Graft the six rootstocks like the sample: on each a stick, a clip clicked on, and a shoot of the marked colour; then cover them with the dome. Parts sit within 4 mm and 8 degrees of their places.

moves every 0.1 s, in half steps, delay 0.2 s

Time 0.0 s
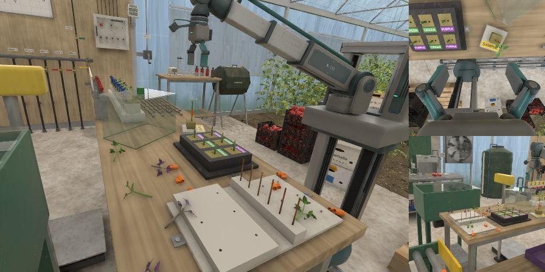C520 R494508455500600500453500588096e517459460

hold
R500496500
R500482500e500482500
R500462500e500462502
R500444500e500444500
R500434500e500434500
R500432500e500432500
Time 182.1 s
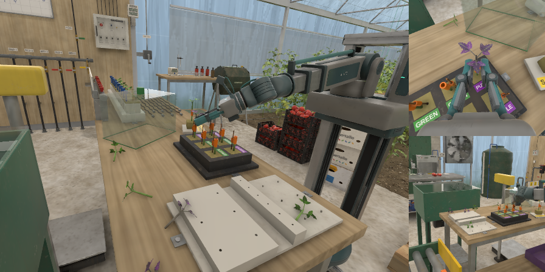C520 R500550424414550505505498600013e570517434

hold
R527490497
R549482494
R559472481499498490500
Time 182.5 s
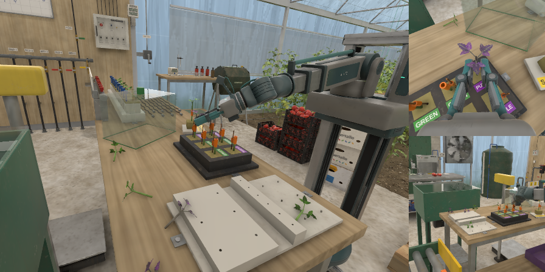C520 R501550423414550505505498600013e571517434

R551472464499494480503
R526476435499490460500
R502484405497484443500
R473494378495480431500
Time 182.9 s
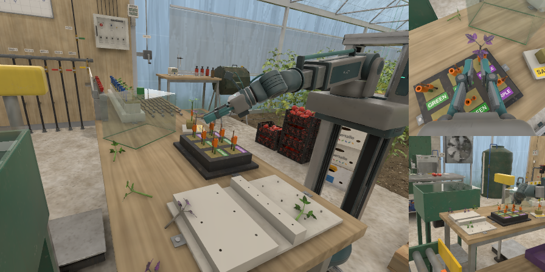C520 R509546419419558503502498600013e576510431

R451504361493478425500
R430514354493480429500
R413522358492484436500
R402530365493490443500
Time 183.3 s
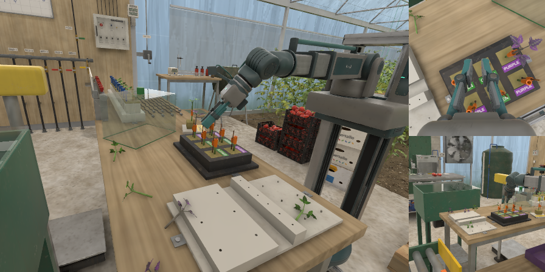C520 R503546399446584495492502600016e555498416

R396536370495494447500
R391540373499500445500
R393544378503504442500
R396548382508508437500
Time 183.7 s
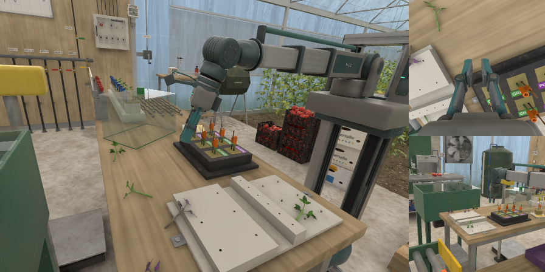C520 R488551378475596491490507599016e523496397

R403554389510510435500
R418558401512510439500
R434558419511510449500
R458542446508506467500
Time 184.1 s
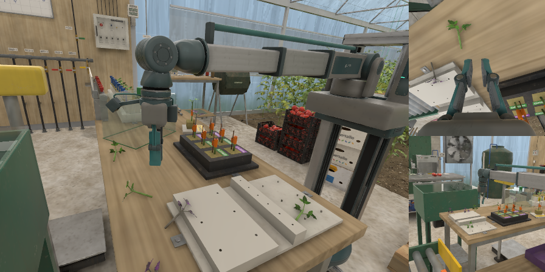C520 R474558361504600496496505600016e497500380

hold
hold
R500502498
hold
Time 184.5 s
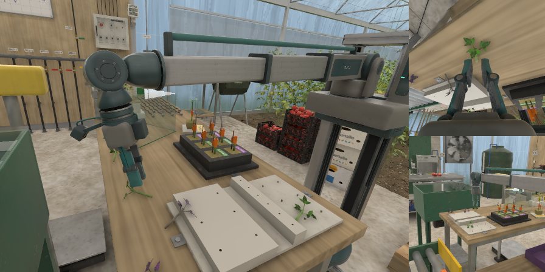C520 R467565353523597500499500600016e475508367

hold
hold
R502512500500502500500
R504526499
R506536499
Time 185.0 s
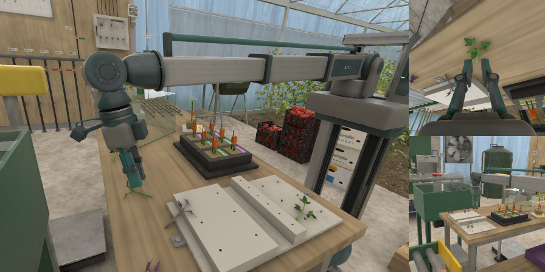C520 R467565353523597500500500600016e475508367

R508536499500502500500
R506528501
R506520501
R504512501
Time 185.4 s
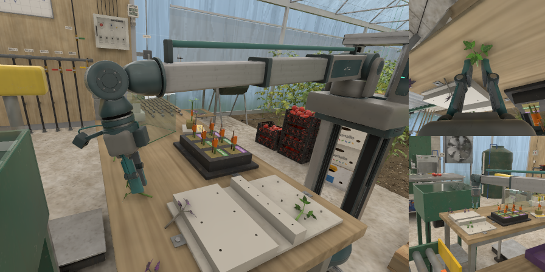C520 R468570352523597500501500600016e476513367

hold
R500502500
R500500500500500500491
hold
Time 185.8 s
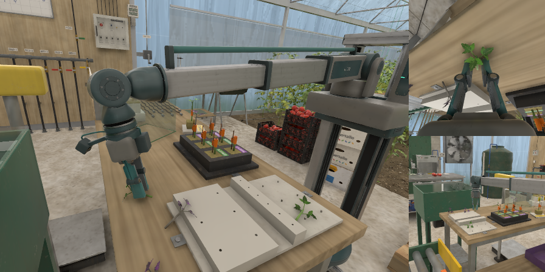C520 R469572353523597499501500600016e477515367

hold
hold
hold
hold
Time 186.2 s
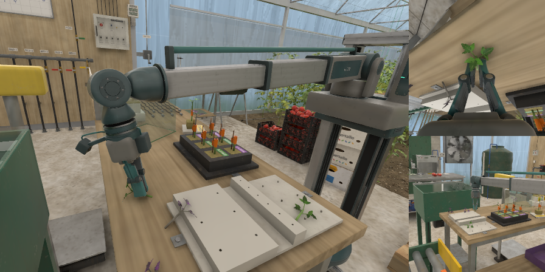C520 R469572353523597499501500600004e477515367

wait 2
R501480504502500502500
R507462509501500506500
R519446525502500516500
R533444544502500529500
R551446571502500547500
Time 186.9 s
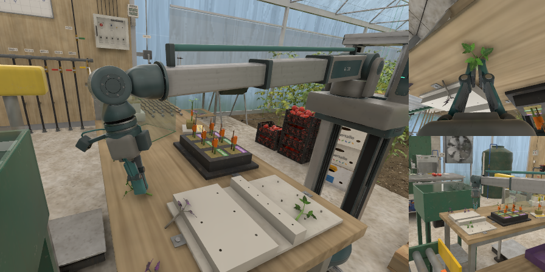C520 R469569353521598500501500600004e479510368

R565448591502500561500
R577448607503502571500
R584450615504502577500
R586450618504502579500
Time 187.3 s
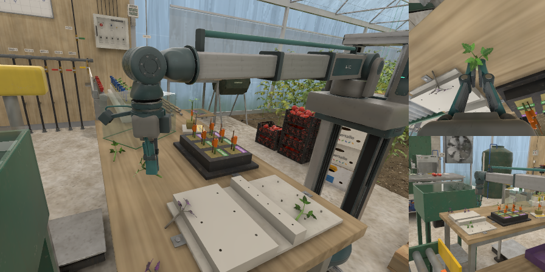C520 R477560364496600501501499600004e504502380

R588448618504500579500
R588446618504500581500
R586446618504500579500
R585450612504500577500
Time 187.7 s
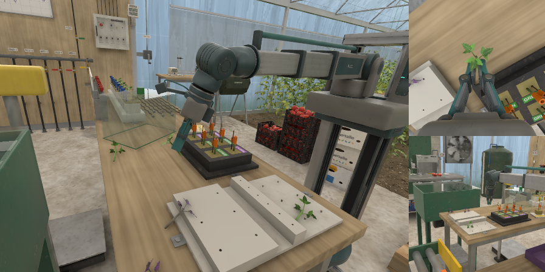C520 R490552383455589503503498600004e541501399

R578458603503500571500
R566474585503500559500
R550490565502500545500
R531498538502500529500
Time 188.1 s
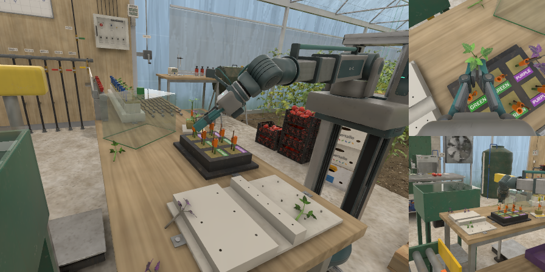C520 R503545401423563504504499600004e569508416

R516502520
hold
hold
hold
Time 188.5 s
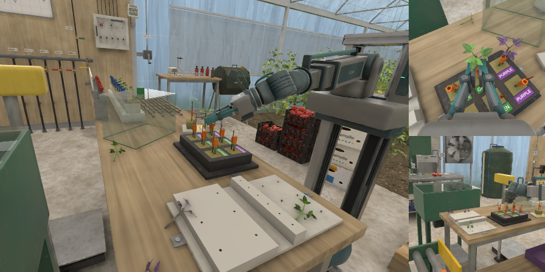C520 R508544408414550504504498600004e577512421

R500500500
hold
R500504500
R500508500
R500512500
R500512500
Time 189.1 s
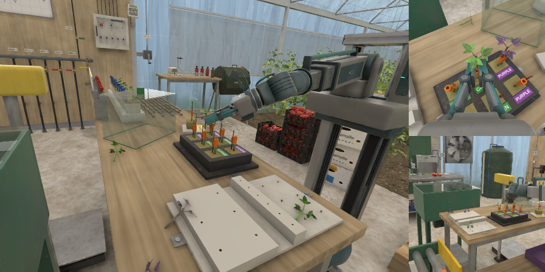C520 R508545408413550505504498600004e577513421

R500514500
R500514500
R500514500
R500514500
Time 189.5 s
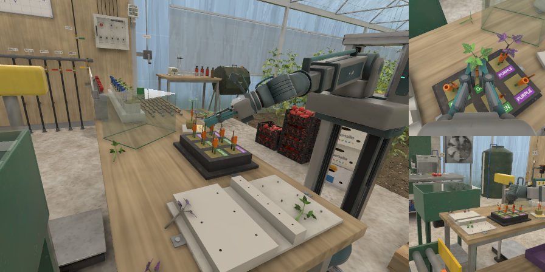C520 R508547408413550505504498600004e577515421

R500514500
R500512500
R500510500
hold
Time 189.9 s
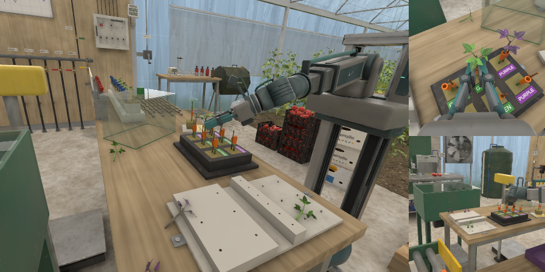C520 R508549408413550505504498600004e577516421

hold
hold
R500500500500500500507
hold
hold
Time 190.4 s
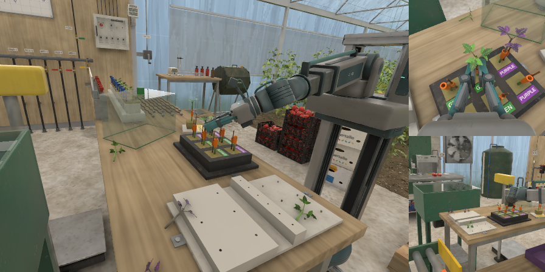C520 R508550408413550505504498600004e577517421

hold
hold
hold
hold
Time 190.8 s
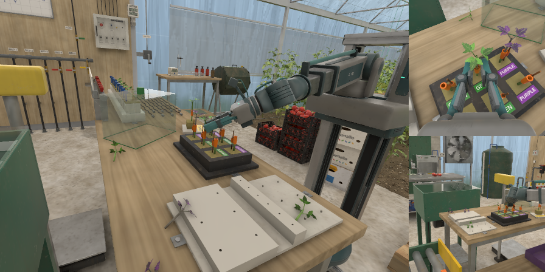C520 R508550408413550505504498600013e577517421

hold
hold
R524490499
R547482496500498498500
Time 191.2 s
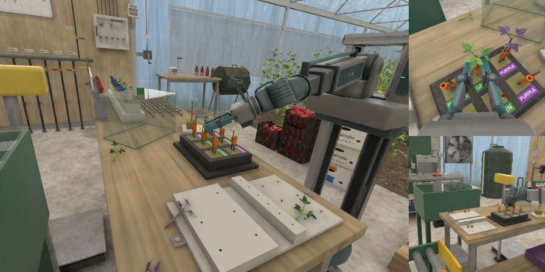C520 R508550408413550505504498600013e577517421

R564474492506494497500
R564474486515490494503
R558478473532480490500
R552484458546468484500
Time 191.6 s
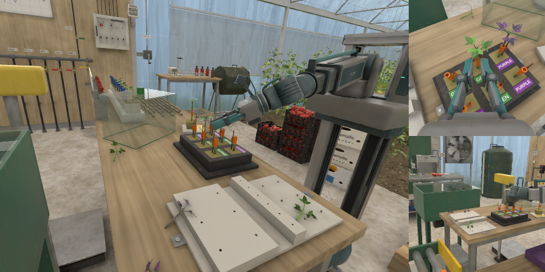C520 R516546407414551504502495600014e584514421

R548494440563454480500
R546506423574442475500
R546516409580432474500
R547520399582426472500
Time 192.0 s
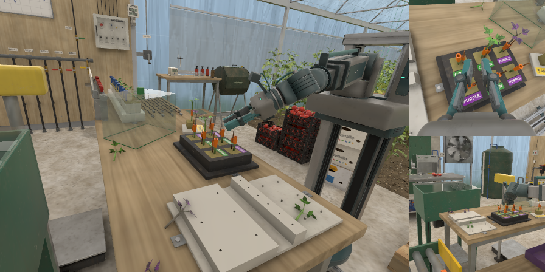C520 R525545399419558502479467592016e589509415

R550522393582422472500
R552522392580420474500
R552522390578416476500
R552522390574414475500
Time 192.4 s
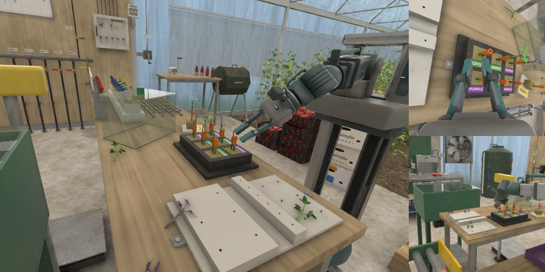C520 R532548383428569500441439553016e590507402

R552524390571410477500
R552524390568408476500
R554524392565404478500
R552522394561402480500
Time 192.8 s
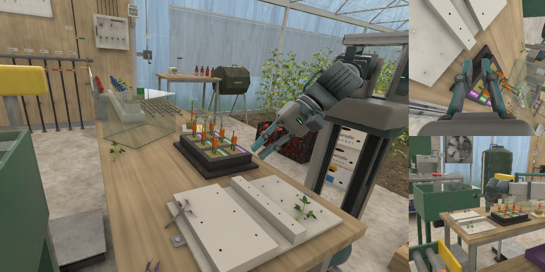C520 R541552365438578497422438494016e591506387

R549522403557400479500
R541520416553400480500
R534516436551396482500
R526512453546394484500
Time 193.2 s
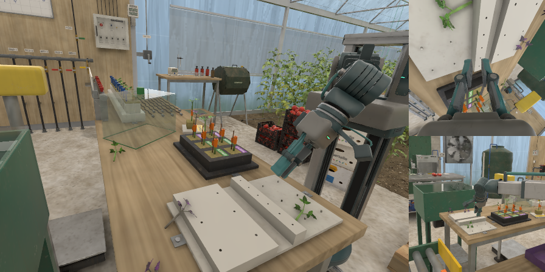C520 R549555350450586494436458436016e591505374

R520510466542392485500
R515508476538392485500
R512508481534390486500
R512506483532390488500
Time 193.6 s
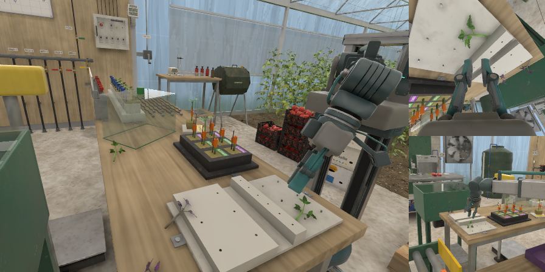C520 R553557343462592490481482403016e588504370

R512510483528390489500
R512512483521396491500
R508522485517408492500
R504528486513424494500
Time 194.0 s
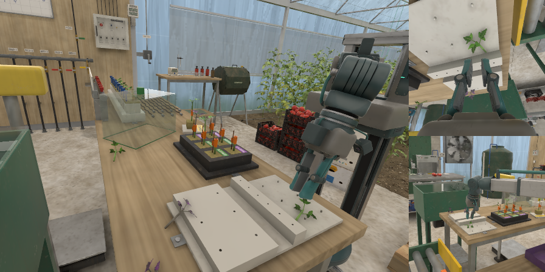C520 R555559340475596487539497408016e583503369

R501524490507450495500
hold
R500506498500488498500
R500502500500496500500
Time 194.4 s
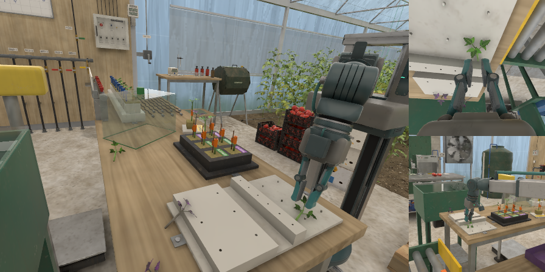C520 R555562338483597485567500425016e579505368

hold
hold
R498514498
R496528498
R493538495
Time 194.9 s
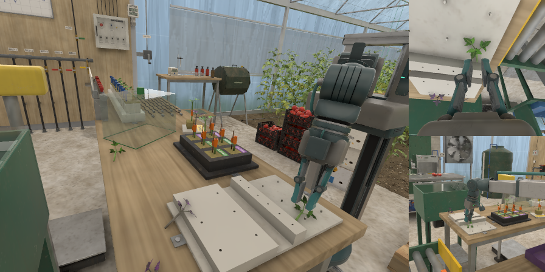C520 R555563338483597485568500427016e579506368

R493538495
R495530495
R497520496
R498512498
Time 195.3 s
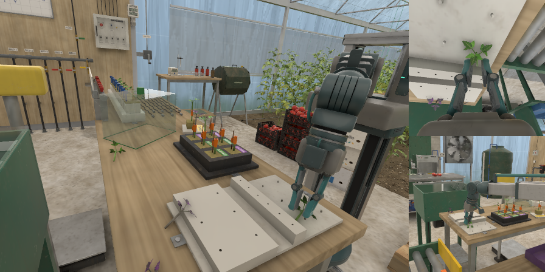C520 R554568338483597485568500427016e578511367

hold
hold
R500502500500502500491
hold
